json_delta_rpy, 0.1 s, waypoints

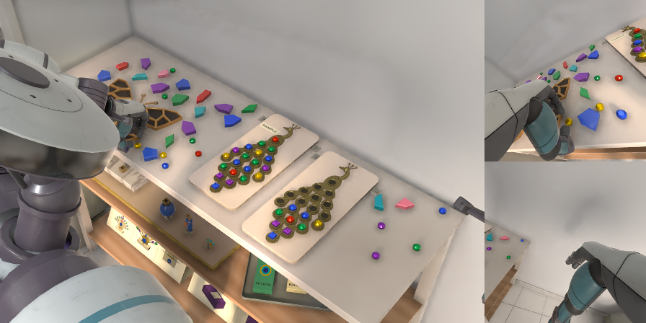R 719 -381 264, 0 0 -100, 100 0 0, 119, tips 21 -14 152, 30 130 154, 6 130 155. L 521 570 22, -1 0 -100, -88 -47 1, 14, tips 24 -34 133, 26 -82 135, 9 -54 93. Base. Camera 2 -543 1083, 45 56 -69, 77 -64 -1

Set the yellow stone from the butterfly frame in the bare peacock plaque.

{"right": {"position": {"x": 0.2, "y": 0.2, "z": -0.2}}, "left": {"position": {"x": 5.9, "y": -0.1, "z": -8.7}, "grip": 0.13, "thumb": {"thumb_x": -0.6, "thumb_y": 0.6, "thumb_z": 0.0}, "index": {"index_x": 0.4, "index_y": -0.2, "index_z": 0.0}, "middle": {"middle_x": 0.0, "middle_y": 0.0, "middle_z": -0.7}}, "base": {"forward": 0.3, "left": -0.5, "turn_left": 0.0}}
